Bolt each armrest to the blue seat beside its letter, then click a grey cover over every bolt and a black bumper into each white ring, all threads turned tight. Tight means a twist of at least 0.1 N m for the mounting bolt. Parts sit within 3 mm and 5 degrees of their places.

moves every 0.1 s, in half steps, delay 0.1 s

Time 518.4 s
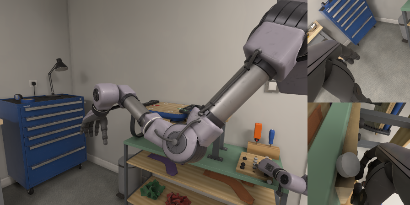C509 R666630474558540572433473569007t515531609i522562610m505543574r489540566l473538559e688549395 L443564418500600500565500424096t515512623i526395624m505394625r484394622l460398603e520541352

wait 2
R500500500497500503500t500497500i500503500
R502500501491500507500
R503500503483500515500i500502500
R503500503478500519500
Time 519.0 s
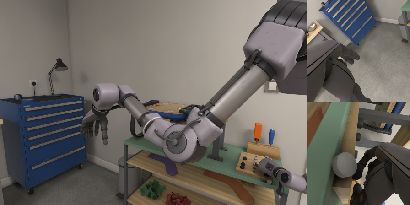C509 R666631474555547569435473571011t515528609i523565610m505543574r489540566l473538560e691547393 L443564418500600500565500424096t515512623i526395624m505394625r484394622l460398603e520541352

R503500503474500522500
R503498503472500523500
R501498503472500523500
R502500501472500523500
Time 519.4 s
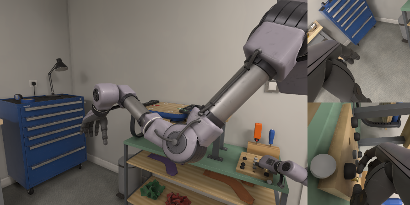C509 R666631474546568557439478576011t515528609i523565610m505543574r489540566l473538560e698543392 L444564418500600500565500424096t515512623i526395624m505394625r484394622l460398603e520541352

R502500501472500523500
R501500503472500523500
R501500503472500523500
R501500503472500523500
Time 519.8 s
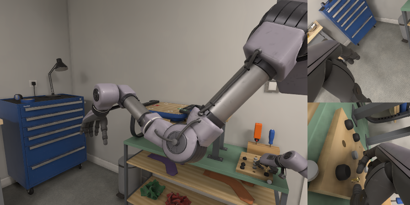C509 R666632474533585540442484580011t515528609i523565610m505543574r489540566l473538560e705539393 L444564418500600500565500424096t515512623i526395624m505394625r484394622l460398603e520541352

R502500501472500523500
R502500501472500523500
R501500503472500523500
R501500503472500523500
